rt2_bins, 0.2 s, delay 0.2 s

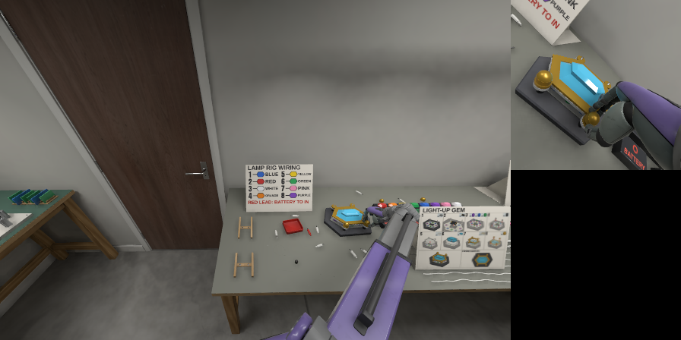R 496 -573 938, 0 0 -100, 100 -5 0, 21, tips 15 29 122, 24 65 123, 6 65 123, -9 32 78, -18 32 70. Base. Camera 41 150 1704, 80 -17 -57, -21 -98 0

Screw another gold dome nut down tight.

0 128 128 128 128 128 57 246 129 137 125 128 125 128 127 125 127 128 128 126 129 127 125 128 128 128
